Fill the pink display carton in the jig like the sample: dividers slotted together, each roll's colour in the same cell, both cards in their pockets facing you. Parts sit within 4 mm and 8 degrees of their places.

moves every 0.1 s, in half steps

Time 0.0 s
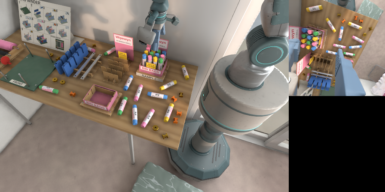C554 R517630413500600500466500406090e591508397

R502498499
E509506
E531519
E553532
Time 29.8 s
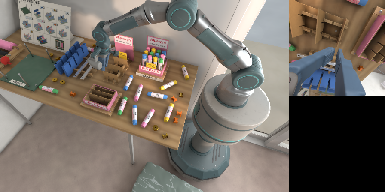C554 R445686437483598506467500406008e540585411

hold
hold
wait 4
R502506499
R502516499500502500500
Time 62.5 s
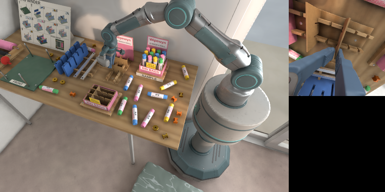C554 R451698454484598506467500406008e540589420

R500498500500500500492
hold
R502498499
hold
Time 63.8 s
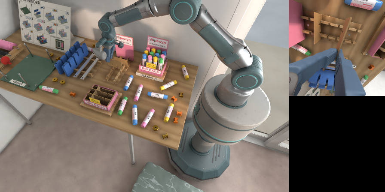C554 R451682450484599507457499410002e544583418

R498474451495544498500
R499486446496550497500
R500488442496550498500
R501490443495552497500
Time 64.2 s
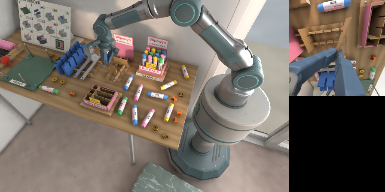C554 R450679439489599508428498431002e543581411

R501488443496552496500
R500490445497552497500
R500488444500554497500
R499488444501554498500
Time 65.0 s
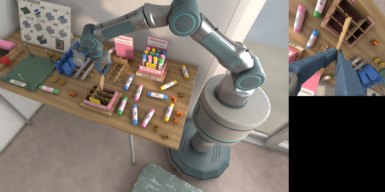C554 R449675415500599514400500503001e540582398

R499492446506552498500
R501504456504544500500
R502516467504532501500
R502520483502518501500
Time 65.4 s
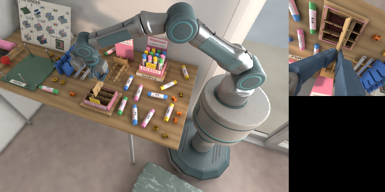C554 R449677406505598517405500531001e537586393

R502520493500508500500
R504512499
R504504501
R503496501501500502500
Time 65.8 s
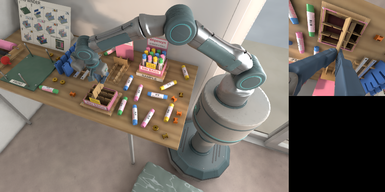C554 R449680406506598516406500533001e536587392

hold
hold
R503498501
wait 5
R503496503
hold
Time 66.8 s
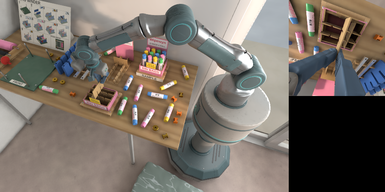C554 R449680406505598517406499533001e536587392

hold
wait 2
R503502501
R504506501
R504508501501502502500
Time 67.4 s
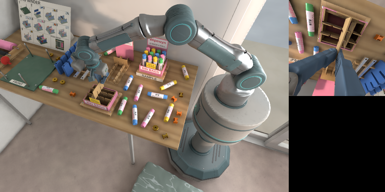C554 R449681406505598517406499533001e536587392

R504508499
R504508501
R504510501
R503508501
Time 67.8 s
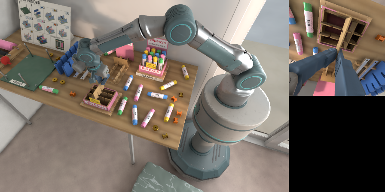C554 R449683406505598517406499534001e536588392

R503508501
R503508501
R503508501
R503508501
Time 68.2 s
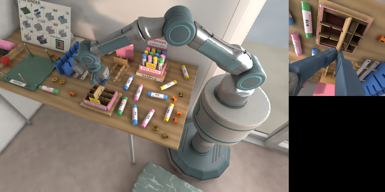C554 R449686406505598517406499534001e535588392

R503508501
R503508501
R503508501
R503508501
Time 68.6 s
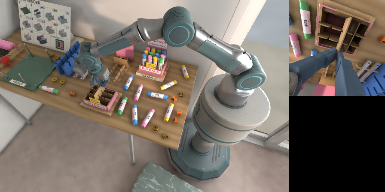C554 R449688406505598517406499534001e535589392

R503508501
R504508501
R504508501
R503508501
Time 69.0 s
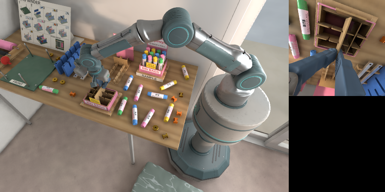C554 R449690406505598517406498534001e534590392

R503508501
R503508501
R503508501
R503508501
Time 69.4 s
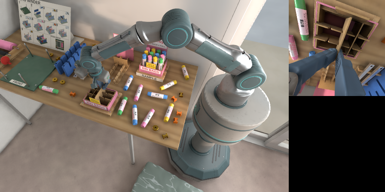C554 R449693406505598517406499534001e534591392

R503508501
R503508501
R503510501
R504510501
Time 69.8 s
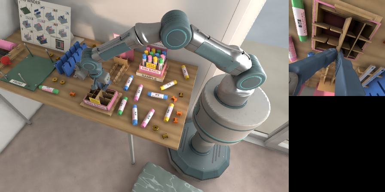C554 R449695406505598517406498534001e533592392

R504508501
R503508501
R503508501
R503498501
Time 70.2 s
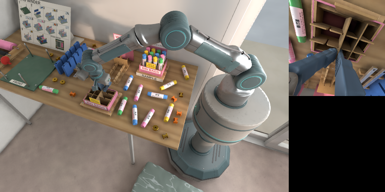C554 R449697406505598517406498534001e533593392

hold
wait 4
R503496501498500501510
R503496501498500501503
hold
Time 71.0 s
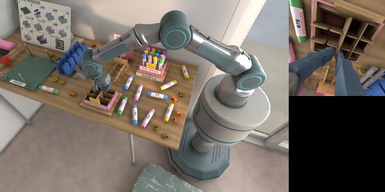C554 R449697406505599516406499534016e533593393

R502498499
hold
hold
hold
hold
